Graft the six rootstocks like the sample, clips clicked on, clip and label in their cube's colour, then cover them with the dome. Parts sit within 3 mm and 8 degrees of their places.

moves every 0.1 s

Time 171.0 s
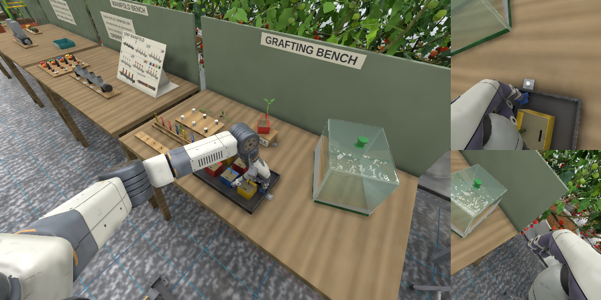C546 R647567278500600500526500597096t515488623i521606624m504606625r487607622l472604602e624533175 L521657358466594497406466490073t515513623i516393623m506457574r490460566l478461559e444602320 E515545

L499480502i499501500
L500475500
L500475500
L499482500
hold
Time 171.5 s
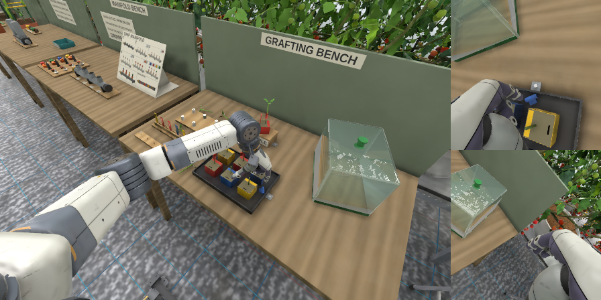C546 R647567278500600500526500597096t515488623i521606624m504606625r487607622l472604602e624533175 L521647358466594497406466490072t515513623i515395623m506457574r490460566l478461559e442599322 E515545

hold
hold
hold
hold
L501501500
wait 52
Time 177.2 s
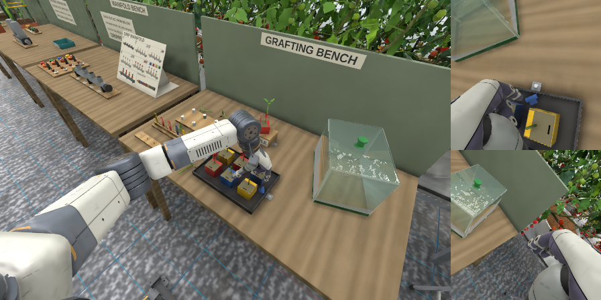C546 R647567278500600500526500597096t515488623i521606624m504606625r487607622l472604602e624533175 L521647358466594497406466490072t515513623i515395623m506457574r490460566l478461559e443599322 E515545

L495490500501496499500
L489479502503492498500
L476469504507484495500
L465464506510477493500
L454461507512472491500
